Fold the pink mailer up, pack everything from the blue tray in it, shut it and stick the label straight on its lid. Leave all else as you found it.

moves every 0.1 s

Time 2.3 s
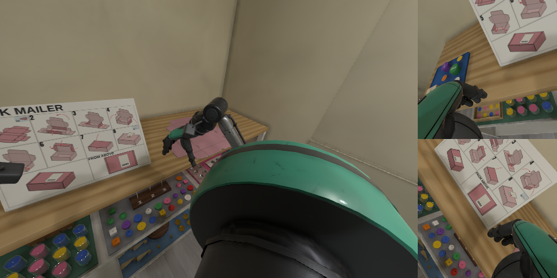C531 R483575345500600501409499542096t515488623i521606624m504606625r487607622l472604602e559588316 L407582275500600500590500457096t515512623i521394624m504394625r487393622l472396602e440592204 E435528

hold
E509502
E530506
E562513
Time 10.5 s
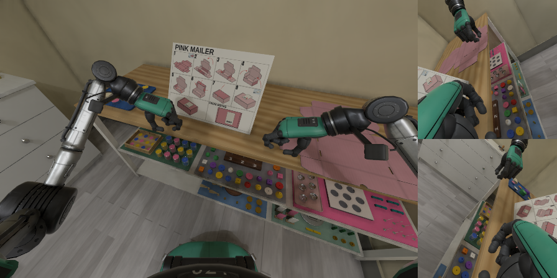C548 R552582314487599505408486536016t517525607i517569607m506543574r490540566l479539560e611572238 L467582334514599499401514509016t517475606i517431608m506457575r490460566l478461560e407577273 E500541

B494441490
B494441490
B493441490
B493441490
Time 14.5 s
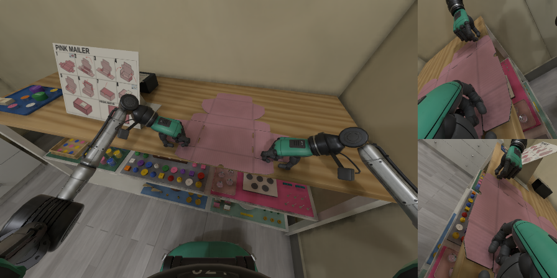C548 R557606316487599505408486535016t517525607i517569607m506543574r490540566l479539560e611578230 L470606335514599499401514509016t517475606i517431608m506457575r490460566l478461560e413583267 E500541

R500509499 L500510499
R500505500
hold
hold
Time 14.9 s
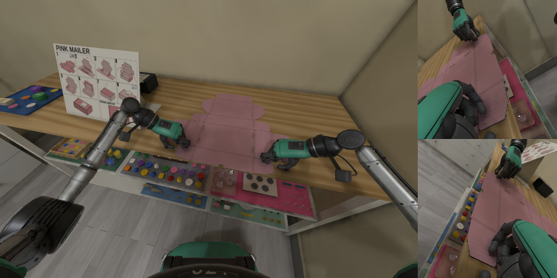C548 R557607316487599505407486535015t517526606i517569607m506543574r490540566l479539560e611578230 L470608335514599499401514509016t517475606i517431608m506457575r490460566l478461560e413584267 E500541

R495502502t500499501 L505501500
R490502503t500498501 L510501499
R489502503 L511501498
R491501502 L509501498t500500501
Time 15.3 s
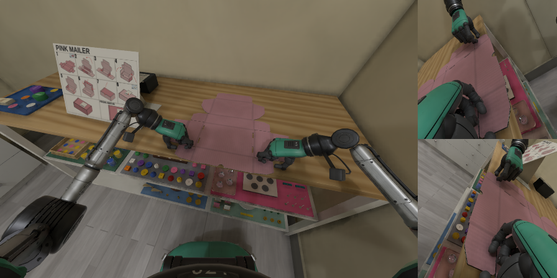C548 R554607317487599505407487535016t516525606i517569607m506543574r490540566l479539560e610579232 L473608335514599499401514509016t517475606i517431608m506457575r490460566l478461560e414584267 E500541

R494499501t501499502 L505499499
R496497500 L504497499500500500500
R496495500t501501501 L504494499
R496491501 L504491499t500498499
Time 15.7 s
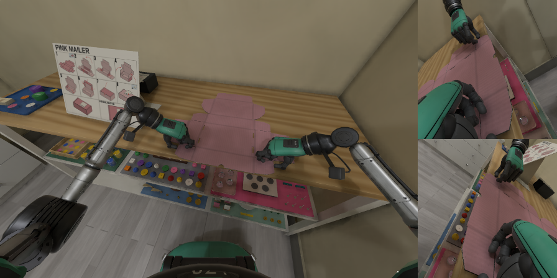C548 R553605317487599505407486535020t517521609i517569607m506543574r490540566l479539560e610579232 L474606334513599499401513509018t517477608i517431608m506457575r490460566l478461560e414584267 E500541

R495486501t501503498 L505486499t500497498
R493484501t501505497 L507483498
R490482502 L511482497t501495498
R486481503t501507496 L515482497t501495497
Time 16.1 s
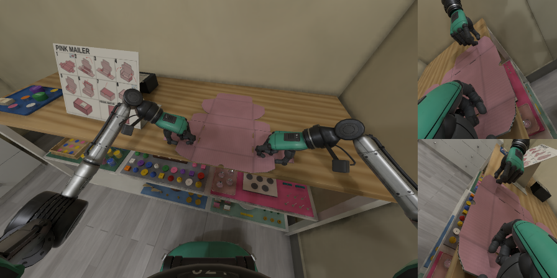C548 R551598318487599505407487535021t517520608i517569607m506543574r490540566l479539560e610578236 L476599334513599499401513509019t516478608i517431608m506457575r490460566l478461560e414583269 E500541

R480483504t501508496 L520483495t501494497
R476486505t501509497 L525487494t501493497
R473492506t501508498 L528493494
R472497507t501503502i500499500 L528497495t502498502i500501500
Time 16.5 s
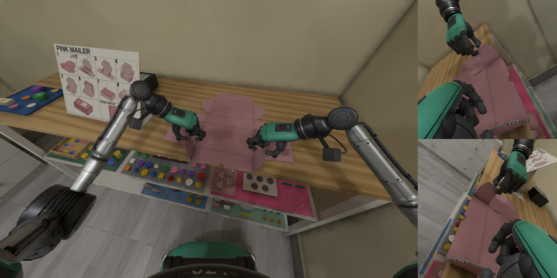C548 R542591320487599505407486535012t517529602i517569607m506543574r490540566l479539560e609578244 L486593332513599500401513509013t516472602i517431608m506457575r490460566l478461560e418582273 E500541

R474503507t500497504 L526503495t501502504i500502499m500500499
R477506506t500497505i501495499m500500498r500500498l500500498 L523507495t501501504i501506498m500500497r500500498l501500498
R481509504500500501500t500500503i501492497m500500497r500500497l501500497 L519510496499500499500t501498503i502509497r500500497l501500497
R484508504501500503500t500505499m500500497r500500497 L515509497499500497500i501508497m500500497
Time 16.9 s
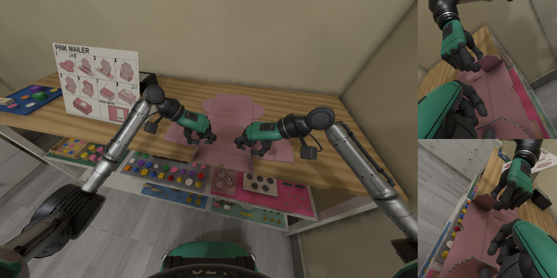C548 R532594322486599505408486535009t517529605i518563606m506543572r490540564l479539558e604580248 L495595329514599498401514509008t517471605i519438606m506457572r490460564l479461558e422583273 E500541

R488509502502500504500t500506498i501494498m500500497r500500497l501501497 L512509496500500495500t500495498m500500497r500500497l501500497
R490511500503500506500t500501500i500500501m500500497r500500497 L510511496500500493500t500501500i500499501m500500497r500500497
R493513500503500508500t501501501i500500502m500500497r500500497l500500498 L507512498500500492500t500499501i500500502m500500497l500500498
R495514501503500508500i500499501m500501498r500501498l500500499 L504514499499500492500m500499498r500499498l500499499
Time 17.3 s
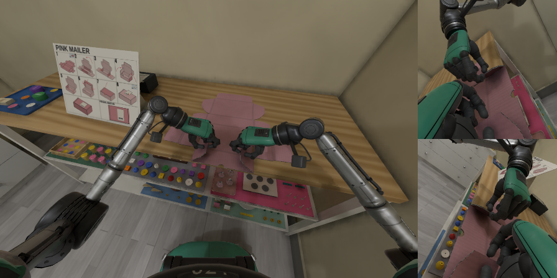C548 R528599323477597508409475535005t518532605i518561606m506543568r490540561l479540555e602584245 L499600328524597498403524509005t517468605i519440606m506457568r490460561l479461555e424587269 E500541

R497514501503500507500t500502500r500501499 L502514500499499493500t500498500i500502500m500499500r499499500
R499513500502501505500t500503500i500496499 L501512500500499494500t500500501i499498501m500500506r499499504l500500505
R501510500m500500498r500501499l500501499 L499511500500500497500t500502502i499498501m500500506
R502508500t500500501r500501498l500501498 L498509501t500503503m500500505
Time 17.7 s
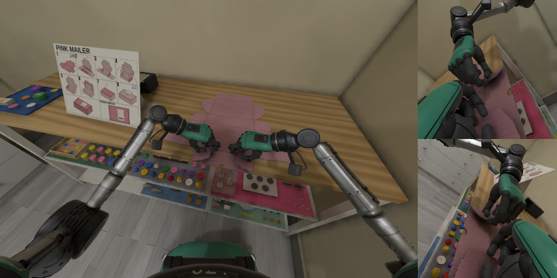C548 R527603323471595511411469534003t517536603i518563609m506544567r490541560l479540554e601586241 L500604328531595497405531508004t517465604i517436609m506457573r490459564l479461559e425590266 E500541

R502506500500499500500i501495498m500500498 L499506501t500504504r500500502
R502503501t501497502i501495498 L499502501t500506504i500503498
R501495501499500498500i501496498m500500501r500500501l500500501 L500495501500500502500t500507505
R501487501499501496500t500496503m500500503r500500502l500499502 L500487501500500504500t500508505i501505497r500501501
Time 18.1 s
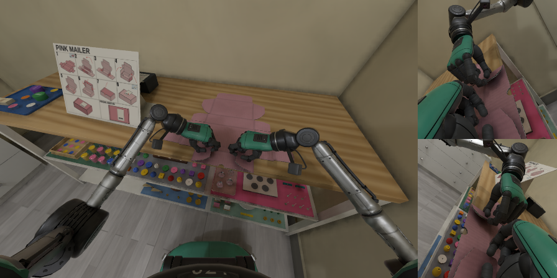C548 R527602323473596510411471534004t518534604i518562608m506544566r490541559l478541553e600586242 L500603328529596497405529508005t518466605i517436609m506456574r490459566l479461560e424589266 E500541

R506482499498500494500r500500503l501499503 L495483502501500506500t500507505
R513482497496500493500t500498501m500500503r500499503 L488482503500500508500t500505503
R519487496492499496500t500499501i500502501m500500506l500500502 L481487505494501507500t500499500
R523493496487498501500r500500502l500500502 L477493506488502505500t500497498i500503499
